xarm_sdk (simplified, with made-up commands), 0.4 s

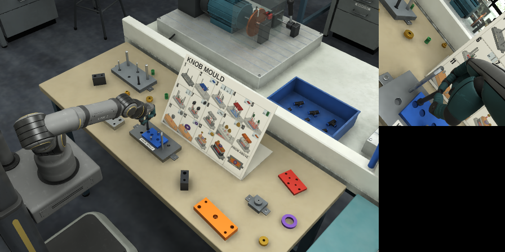R 400 -113 89, 7 4 -100, 98 17 7, 0, tips 15 29 90, 16 46 92, 5 35 58. Base. Camera -239 -983 1151, 49 50 -71, 72 -70 0
arm.set_servo_cartesian([400.1, -112.5, 88.6, 175.7, -1.3, 100.0])
arm.set_gripper_position(0)
arm.move_thumb(15.0, 29.2, 89.9)
arm.move_index(15.5, 46.2, 91.7)
arm.move_middle(5.1, 35.5, 58.2)
base.move(0.0, 0.0, 0.0)

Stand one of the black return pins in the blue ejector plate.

arm.set_servo_cartesian([401.1, -112.4, 86.7, 175.7, -1.1, 99.9])
arm.move_thumb(14.6, 31.4, 89.3)
arm.move_index(15.5, 44.0, 90.7)
arm.move_middle(5.1, 36.0, 58.2)
base.move(0.2, 0.1, 0.0)
